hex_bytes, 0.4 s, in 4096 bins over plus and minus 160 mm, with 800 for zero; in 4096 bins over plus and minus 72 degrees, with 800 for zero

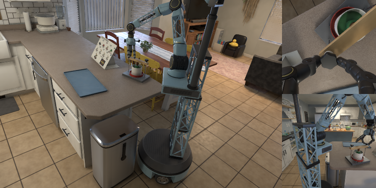R -53 686 1900, 0 100 0, 22 1 -98, 31, tips 0 -28 175, 30 119 162, 0 26 178, -30 120 161. Base. Camera 923, 5 52 85, 100 -10 0

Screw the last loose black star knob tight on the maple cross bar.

7F680380080A7F8C69E658008307F680077585D8007D67E6800779857800800800
